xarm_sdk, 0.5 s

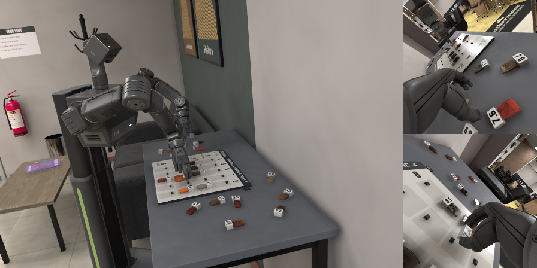R 437 -93 44, 0 -1 -100, 58 -82 1, 23, tips 12 20 104, 20 54 106, 5 55 105, -8 36 47, -18 36 43. L 257 342 43, 1 0 -100, -39 92 -1, 52, tips 12 -7 105, 20 -72 106, 5 -71 105, -8 -34 55, -18 -33 50. Base. Camera 930 -1168 602, -34 89 -31, 94 32 -11
right.set_servo_cartesian([437.2, -92.9, 44.5, 179.6, 0.1, 35.2])
right.set_gripper_position(238)
right.move_thumb(12.3, 19.6, 104.3)
right.move_index(19.9, 54.5, 105.6)
right.move_middle(4.9, 54.9, 105.3)
right.move_ring(-8.1, 35.8, 46.8)
right.move_little(-18.1, 35.5, 42.7)
left.set_servo_cartesian([257.1, 341.8, 43.0, -179.6, 0.2, -157.3])
left.set_gripper_position(548)
left.move_thumb(12.3, -7.0, 104.6)
left.move_index(19.8, -71.8, 105.7)
left.move_middle(5.4, -71.3, 105.4)
left.move_ring(-8.3, -33.9, 55.3)
left.move_little(-18.0, -32.7, 50.0)
base.move(0.0, 0.0, 0.0)

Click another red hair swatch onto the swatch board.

right.set_servo_cartesian([435.3, -75.3, 33.3, 180.2, 0.0, 28.2])
right.set_gripper_position(79)
right.move_thumb(14.9, 43.5, 96.7)
right.move_index(18.2, 41.3, 101.4)
right.move_middle(4.6, 44.0, 101.0)
right.move_ring(-8.2, 35.4, 47.1)
right.move_little(-17.7, 35.1, 43.2)
left.set_servo_cartesian([235.5, 375.3, 29.3, -179.9, -0.2, -158.0])
left.move_thumb(12.3, -7.3, 104.6)
left.move_index(19.8, -71.5, 105.7)
left.move_middle(5.4, -71.1, 105.4)
left.move_ring(-8.4, -33.9, 55.1)
left.move_little(-17.9, -32.8, 50.1)
base.move(0.0, -0.1, 0.0)
